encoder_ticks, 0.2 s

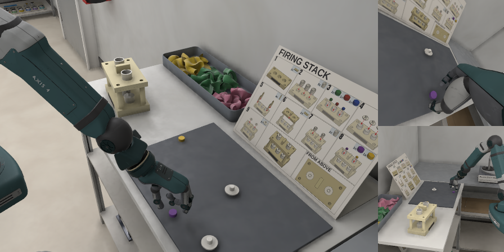R joints 62 17 121 4 0, 318 -446 39, 1 -1 -100, 47 -88 1, 29, tips 15 17 124, 15 77 126, 6 43 74. Torso joints 490. Base. Camera -92 -845 688, 62 52 -59, 65 -76 0
2750,2244,3426,2095,2050,29,15,17,124,15,77,126,6,43,74,490,0,0,2048

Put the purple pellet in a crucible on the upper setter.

2749,2255,3432,2078,2050,28,15,16,125,15,77,126,6,44,74,490,0,0,2048
